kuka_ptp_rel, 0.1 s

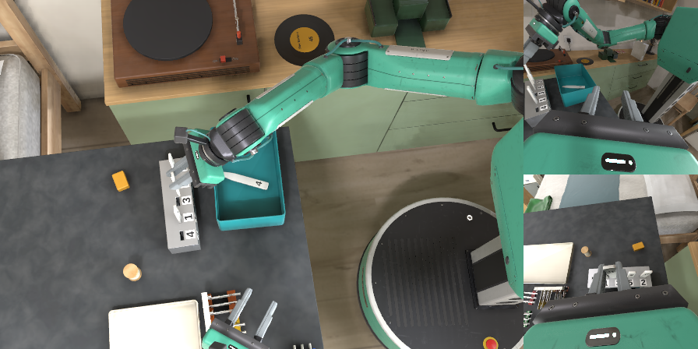R joints 67 23 -49 84 -140 75 30, 815 -124 220, 69 19 -70, 24 -97 -2, 19. L joints 64 26 -38 64 -52 105 -73, 645 142 264, -48 -84 -26, -87 50 0, 42. Torso joints 591. Camera 644 269 1338, -1 -33 -94, -100 4 0

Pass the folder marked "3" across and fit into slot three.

R: PTP_REL {A1 -1.24, A2 -1.09, A3 0.41, A4 -1.40, A5 -2.41, A6 -0.14, A7 1.08}
R: GRIP(9.0)
L: PTP_REL {A1 -0.20, A2 0.01, A3 -0.03, A4 -0.01, A5 -0.10, A6 -0.02, A7 -0.23}
SET_torso({t1 2.5})
